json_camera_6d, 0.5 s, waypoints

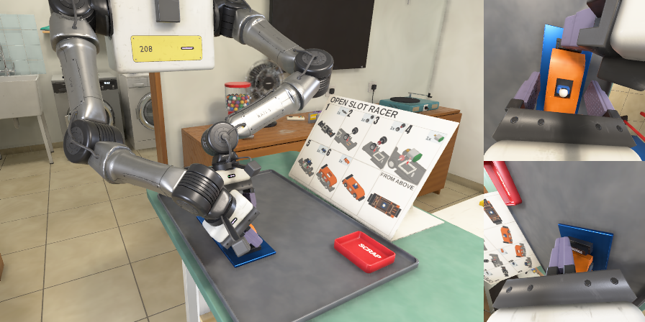R 23 159 672, 59 62 52, -68 73 -10, 0. L -17 121 735, 20 98 -2, -88 17 -44, 76. Base. Camera 440, 0 -93 -36
{"right": {"position": [0.023, 0.159, 0.672], "rotation": [0.446, 0.293, -0.846, -0.677, 0.729, -0.104], "gripper": 0.000}, "left": {"position": [-0.017, 0.121, 0.735], "rotation": [0.431, -0.106, -0.896, -0.880, 0.170, -0.444], "gripper": 0.076}, "base": [0.000, 0.000, 0.000]}

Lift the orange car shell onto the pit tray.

{"right": {"position": [0.024, 0.170, 0.676], "rotation": [0.445, 0.292, -0.846, -0.677, 0.729, -0.104], "gripper": 0.001}, "left": {"position": [-0.017, 0.143, 0.743], "rotation": [0.429, -0.107, -0.897, -0.881, 0.168, -0.442], "gripper": 0.076}, "base": [0.000, 0.000, 0.000]}
